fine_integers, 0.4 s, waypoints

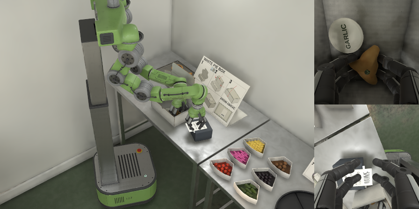R 404 -367 163, 0 0 -100, -100 0 0, 24, tips 18 -20 147, 18 20 147, -18 20 147, -18 -20 147. L 381 -104 21, 0 0 -100, 91 40 0, 39, tips 19 28 146, 18 -27 147, -18 -27 147, -18 28 146. Base. Camera -122 -1708 1562, 17 74 -66, 97 -22 0
40375,-36655,16338,22166,-22216,2,2361,1842,-1959,14655,1842,2002,14681,-1842,2002,14681,-1842,-2003,14682,38051,-10388,2129,-17110,-26292,8,3899,1865,2802,14648,1842,-2697,14657,-1842,-2673,14663,-1842,2755,14643,0,0,0

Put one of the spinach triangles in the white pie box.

40403,-36609,16376,22077,-22343,64,2375,1842,-1973,14657,1842,2038,14615,-1842,2038,14615,-1842,-2040,14616,38056,-10315,1759,-17130,-26344,-85,6674,1865,4209,14662,1842,-4193,14669,-1842,-4199,14668,-1842,4223,14658,-5,4,0
